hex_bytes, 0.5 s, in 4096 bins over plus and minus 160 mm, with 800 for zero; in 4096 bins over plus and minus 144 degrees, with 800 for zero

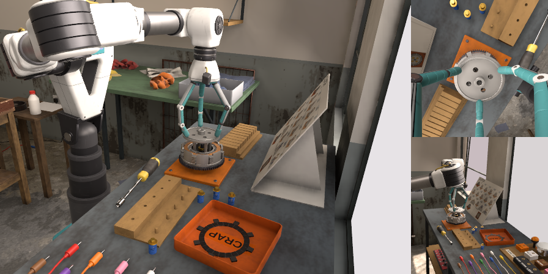R 4 352 862, 0 100 0, -90 0 43, 85, tips 0 -48 199, 42 24 199, -43 25 199. Base. Camera 482, 2 40 92, 100 -4 0

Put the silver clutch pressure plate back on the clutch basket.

7F780385F800800800995800800800800800800800800800800800800
